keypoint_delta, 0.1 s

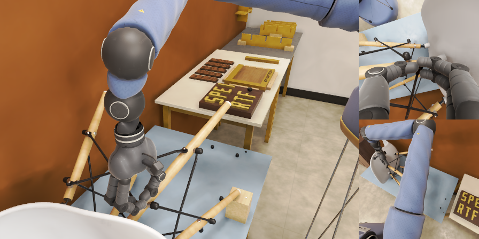R -94 511 467, 4 100 -4, -71 0 -71, 0, tips 0 -13 159, 15 4 157, -15 12 161. Base. Camera 889, 0 51 86, 100 0 0

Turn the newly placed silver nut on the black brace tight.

R499501500501501492493501504t500504498i500501499m500495498 B500500500
